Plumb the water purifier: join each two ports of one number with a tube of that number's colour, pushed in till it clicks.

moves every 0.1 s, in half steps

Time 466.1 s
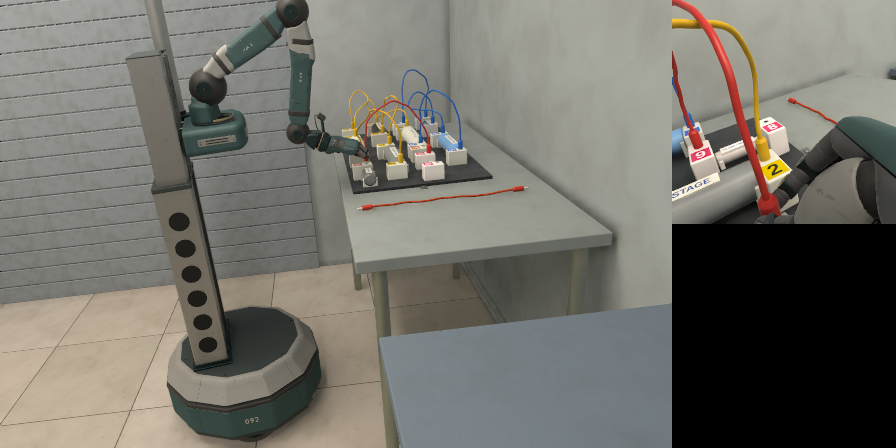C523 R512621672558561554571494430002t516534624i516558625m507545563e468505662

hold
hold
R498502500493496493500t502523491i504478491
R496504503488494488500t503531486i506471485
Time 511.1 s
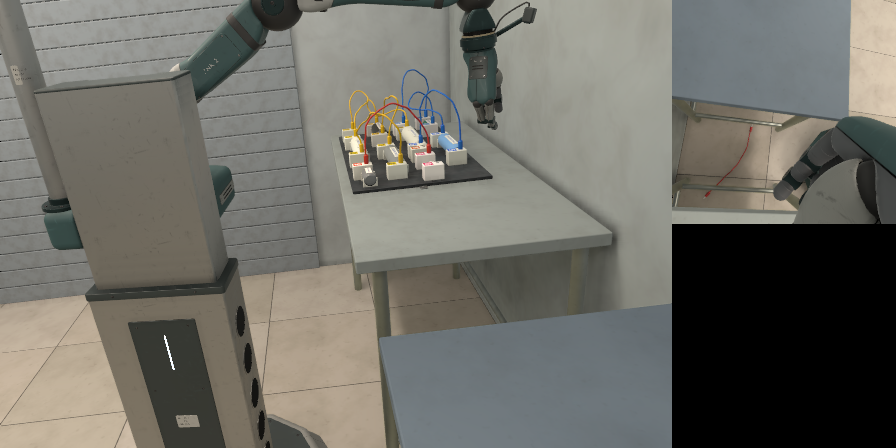C523 R573561508537578550461563433014t515527624i515568625m507544574e473500510

hold
hold
hold
R497516492499482494500t500503500i500497500 B500500500
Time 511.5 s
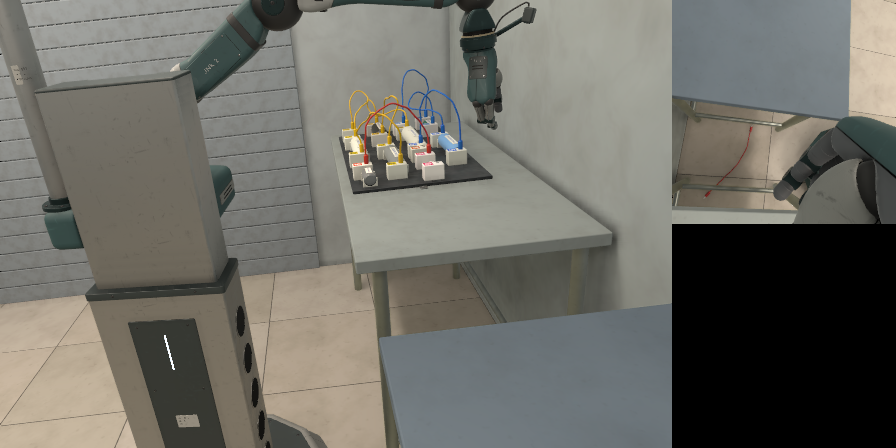C523 R573561509537578551461563432014t515527624i515568625m507544574e473500511

R496532486496464490500t500505499i500497499
R493542481494452487500t500502500i500498500
R495546479492446485500t500505499i500496499
R495548479489444484500t501509498i501491498m500500497
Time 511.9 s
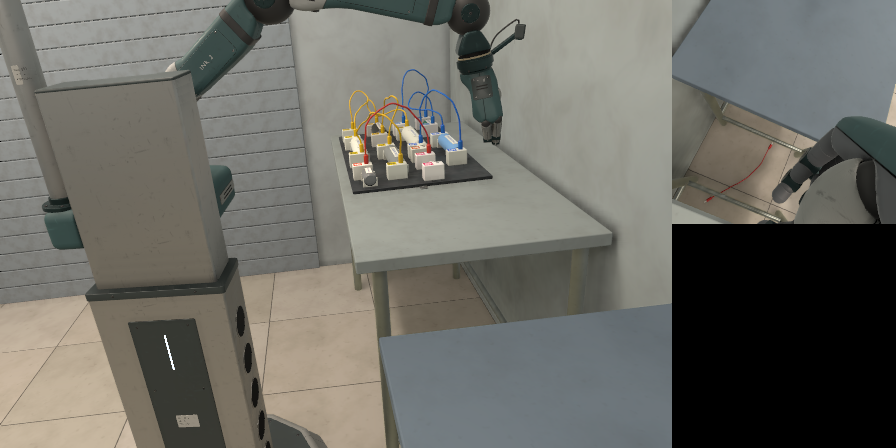C523 R572570506525578558493561421007t515532624i516563625m507543574e470496509

R493548479487444484500t500501500i500499500m499500500
R493548479485444484500t500504499i500497499m500500499
R493548481483444484500t499494502i499505502m500500502
R493546483481446485500
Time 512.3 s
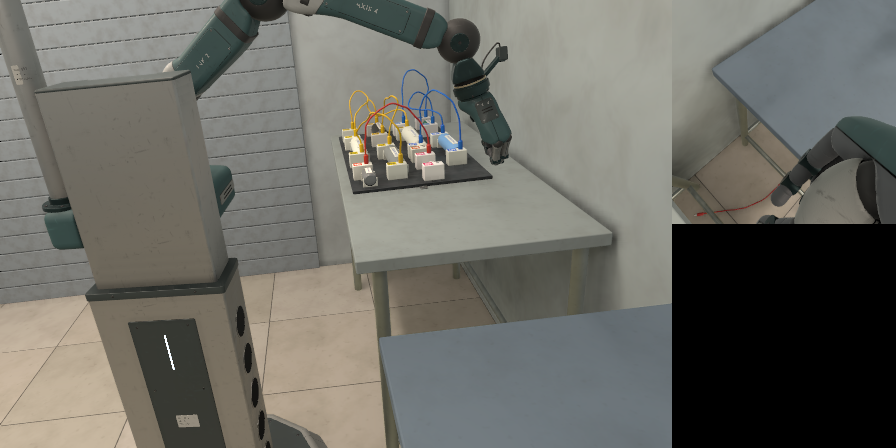C523 R570580502511582556532550420005t515533624i515563625m506543573e468495507

R493546483480446487500
R493544483478446487500t500498500i500501500
R493546483476446488500
R494544485476448488500
